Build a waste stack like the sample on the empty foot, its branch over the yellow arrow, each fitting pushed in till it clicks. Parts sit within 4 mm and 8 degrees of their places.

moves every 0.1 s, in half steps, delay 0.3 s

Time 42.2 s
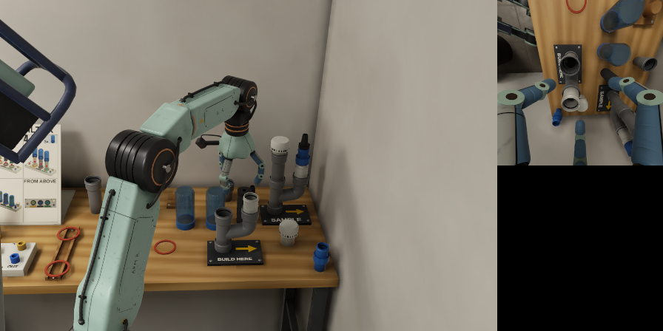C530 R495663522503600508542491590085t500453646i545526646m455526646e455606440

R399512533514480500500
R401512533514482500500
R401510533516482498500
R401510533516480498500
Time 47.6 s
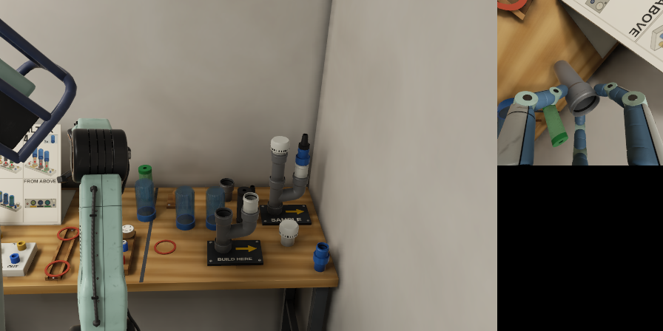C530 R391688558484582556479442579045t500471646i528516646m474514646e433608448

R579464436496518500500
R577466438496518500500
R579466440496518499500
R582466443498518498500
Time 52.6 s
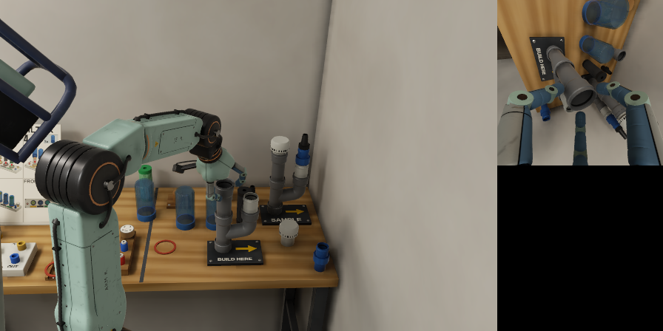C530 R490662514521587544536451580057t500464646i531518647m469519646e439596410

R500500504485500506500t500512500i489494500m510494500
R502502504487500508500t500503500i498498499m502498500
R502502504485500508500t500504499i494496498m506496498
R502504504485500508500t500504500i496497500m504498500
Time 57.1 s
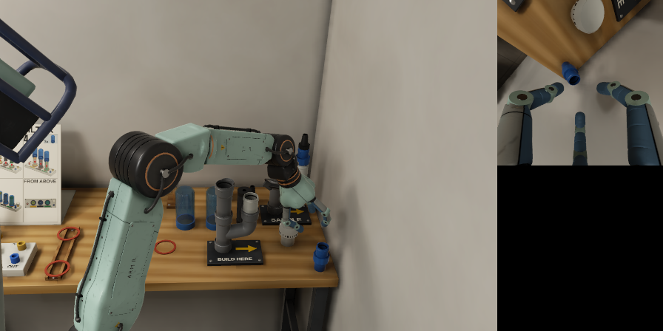C530 R549681502548587515580450533058t500463647i532519647m468518646e458604434

R500516500
R500506500
hold
hold
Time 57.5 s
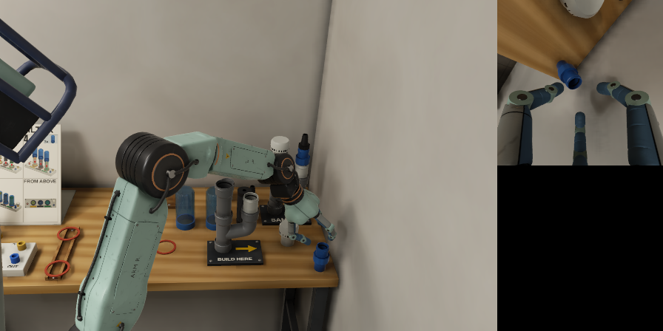C530 R553689501554583515580444524058t500463647i532519647m468518646e460605436

R506508499
R510520501
R510532501
R508538499
R504542498
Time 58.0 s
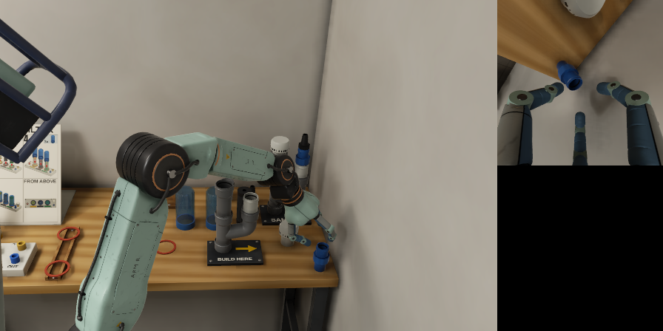C530 R553690501554583515579444524058t500463647i532519647m468518646e461606437

R500544500
R500534500
R500524500
R500512500
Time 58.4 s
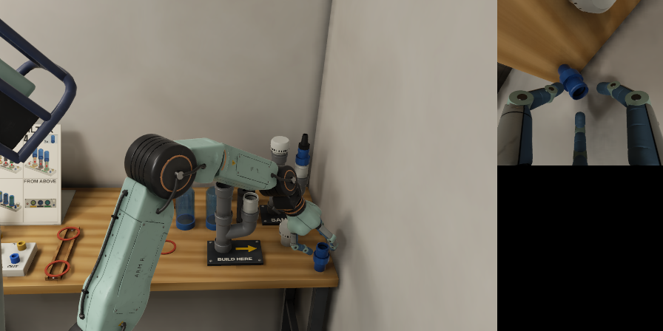C530 R555698501554583515580444524058t500463647i532519647m468518646e464608439

hold
hold
Rt500505500i496497500m504498500
R500500500
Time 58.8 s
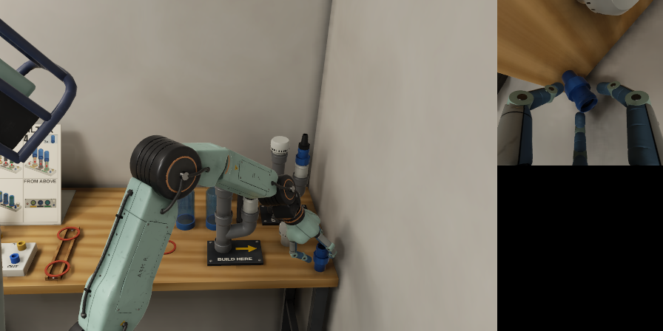C530 R555703501554583515579444524058t500463647i532519647m468518646e465609441

Rt500505500i496497500m504498500
Rt500505500i495498500m504498500
Rt500505500i495498500m504498500
Rt500505500i495498500m504498500
Rt500505500i496497500m504498500
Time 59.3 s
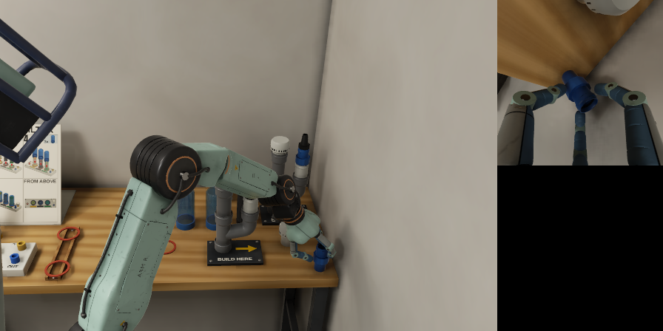C530 R555703501554583515579444524050t500468647i529516647m471517646e465609441

Rt500505500i496497500m504498500
Rt500506500i496497500m504498500
Rt500501500i499500500m504497500
Rt500503499i495497498m503498499
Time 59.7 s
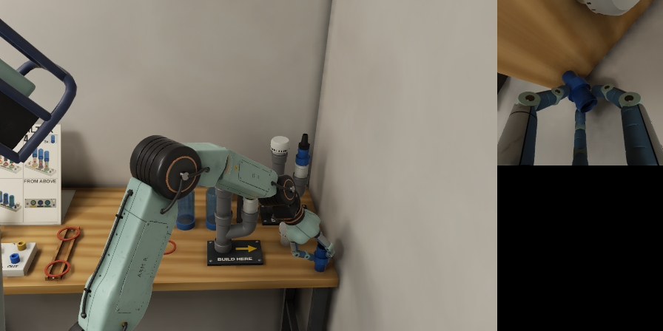C530 R555703501554583515579444524039t500474647i524514647m476514646e465609441

Rt500507496i490494495m508495496
Rt500512495i485491493m513493494
Rm513493494
R500498500t500508497i485493494
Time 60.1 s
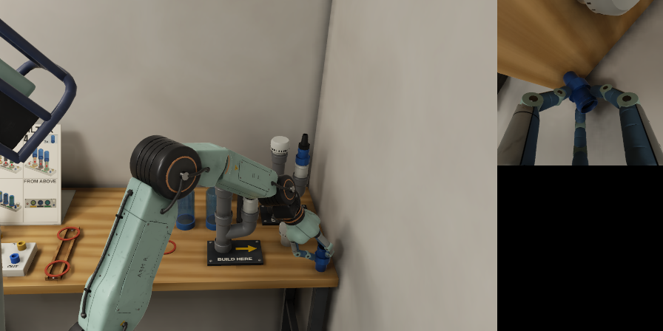C530 R555703501554583515579444524035t500476647i523513647m478513647e465609441

R500488500t500505498i486494494
R500472500500498500500
R500452500498494500500
R498436502494490503500
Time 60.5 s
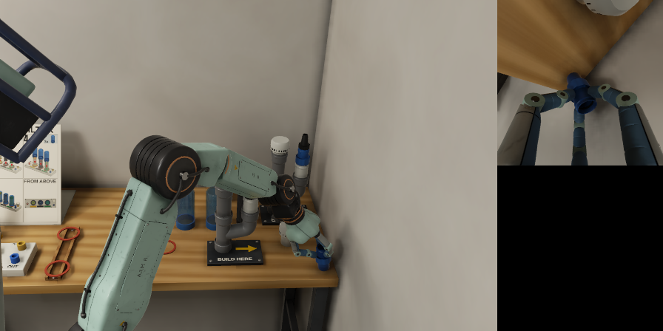C530 R555703501554583515579444524028t500483644i521510646m478510646e465609441

R483422506494484503500
R463416513495480505500
R446416517495478505500
R440424520497478504500
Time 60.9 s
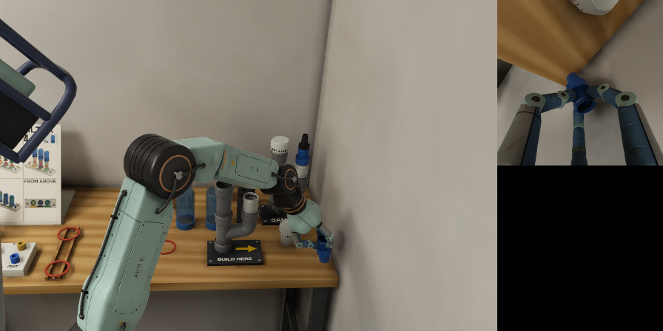C530 R555694501552584516579445528026t500484644i521509646m478509645e463607438

R436428520497476506500
R432430521497476506500
R430432521497476506500
R428432523497476506500i486496494
